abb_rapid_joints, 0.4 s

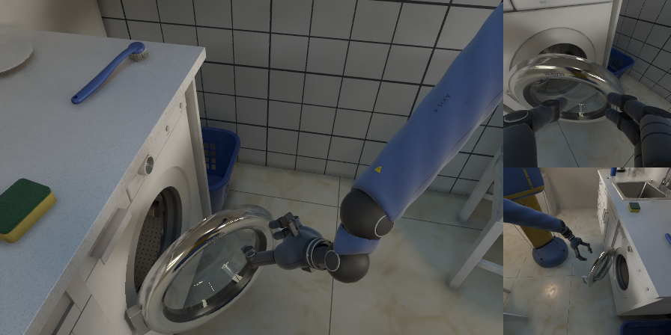R joints 81 13 -133 101 -19 -65 -121, 782 55 643, 78 13 -62, 13 -99 -5, 66, tips 0 -45 176, 15 44 178, -15 44 178. Torso joints 682. Camera 368 351 1389, 60 -38 -71, -54 -84 0
MoveAbsJ [81.2,13.3,-132.9,101.5,-19.0,-65.2,-121.3], vmax, fine, tool0;
g_MoveTo 66.3;
Set_thumb [0.0,-45.3,176.3];
Set_index [15.2,43.5,177.6];
Set_middle [-15.2,43.5,177.6];
Set_torso [682.0];

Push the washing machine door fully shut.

MoveAbsJ [79.2,13.2,-135.8,94.0,1.1,-57.3,-139.7], vmax, fine, tool0;
g_MoveTo 66.4;
Set_thumb [0.0,-45.5,176.3];
Set_index [15.2,43.8,177.7];
Set_middle [-15.2,43.8,177.7];
